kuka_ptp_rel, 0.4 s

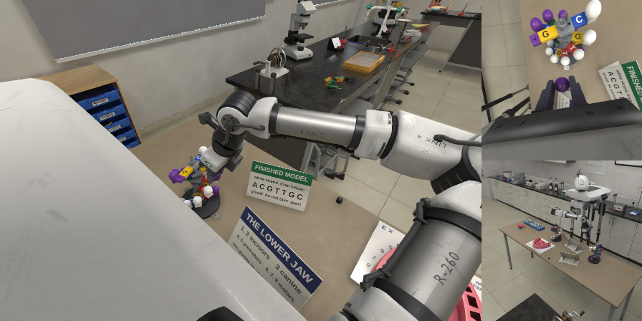R joints 13 109 -81 123 -73 67 12, 466 379 245, -7 33 -94, 99 17 -1, 28. Torso joints 684. Base. Head 44 43. Camera 230 57 661, 53 51 -68, 69 -72 0

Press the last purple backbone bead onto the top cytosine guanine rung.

PTP_REL {A1 -12.72, A2 -1.06, A3 -0.44, A4 -6.33, A5 -3.00, A6 3.11, A7 6.89}
GRIP(25.3)
